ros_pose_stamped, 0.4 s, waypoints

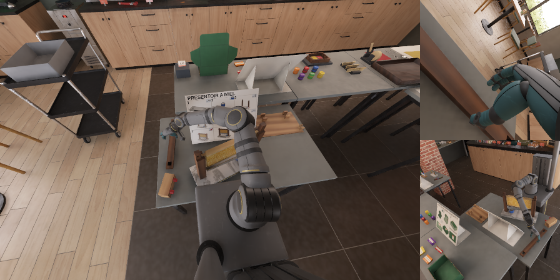R 523 314 57, 20 -3 -98, 10 99 0, 58, tips 12 4 105, 18 74 105, 3 74 106. Base. Camera 10 149 771, 54 -8 -84, -15 -99 0
pose: {position: {x: 0.5232, y: 0.3142, z: 0.0569}, orientation: {x: 0.051, y: 0.994, z: -0.007, w: 0.101}}
gripper: {position: 0.0576}
thumb: {thumb_x: 0.0122, thumb_y: 0.0040, thumb_z: 0.1046}
index: {index_x: 0.0176, index_y: 0.0742, index_z: 0.1054}
middle: {middle_x: 0.0030, middle_y: 0.0742, middle_z: 0.1055}
base: {forward: 0.0000, left: 0.0000, turn_left: 0.000}

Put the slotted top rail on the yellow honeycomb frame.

pose: {position: {x: 0.5235, y: 0.3167, z: 0.0545}, orientation: {x: 0.046, y: 0.994, z: -0.005, w: 0.103}}
gripper: {position: 0.0579}
thumb: {thumb_x: 0.0122, thumb_y: 0.0038, thumb_z: 0.1046}
index: {index_x: 0.0175, index_y: 0.0740, index_z: 0.1054}
middle: {middle_x: 0.0030, middle_y: 0.0739, middle_z: 0.1055}
base: {forward: 0.0001, left: 0.0001, turn_left: 0.000}
